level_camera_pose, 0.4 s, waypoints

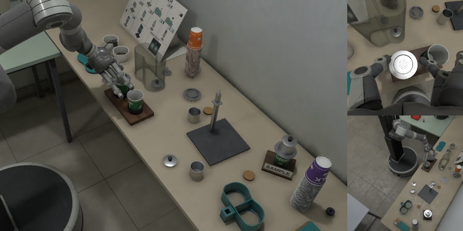R -163 1075 1251, 61 77 18, 30 -1 -96, 74, tips 0 -50 176, 30 124 157, 0 47 178, -30 123 158. Base. Camera 1217, 4 73 69, 100 -6 0
R459769563561577518530499404074t500500500i500500500m500500500r500500500 B500500500

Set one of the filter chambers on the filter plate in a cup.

R485764554569572507514496401074t500501500r500502499
